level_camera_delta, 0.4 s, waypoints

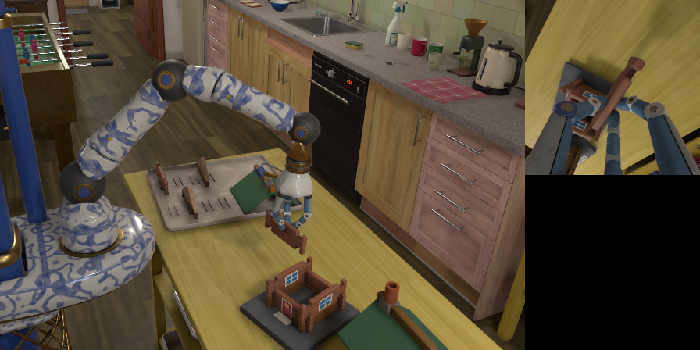R 88 723 1097, -9 99 -5, 79 10 61, 14, tips 0 -17 146, 11 8 145, -11 8 145. Base. Camera 900, 2 47 88, 100 -4 0

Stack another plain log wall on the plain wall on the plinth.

R569509437500493498486t500504498i498497499m501498499 B500500500
